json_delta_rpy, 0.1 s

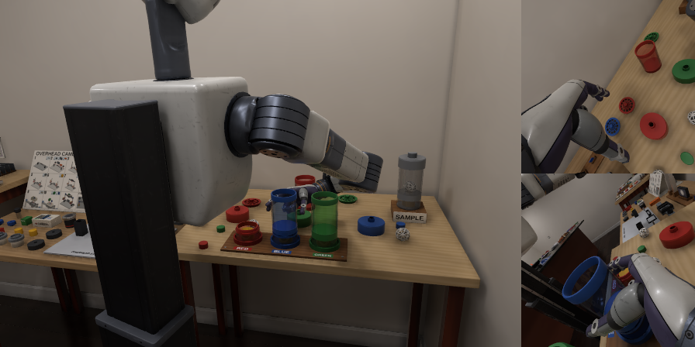R 422 -61 942, -96 0 -26, 0 100 0, 96, tips 15 -11 123, 24 105 124, 6 105 126, -10 41 63, -22 40 58. L 507 222 1094, 3 -1 -100, -97 26 -3, 96, tips 15 10 124, 24 -103 125, 6 -104 125, -10 -40 66, -21 -39 59. Base. Camera -520 -517 1391, 83 47 -30, 48 -87 -5

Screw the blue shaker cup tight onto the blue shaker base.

{"right": {"position": {"x": 2.0, "y": -0.2, "z": 13.8}}}
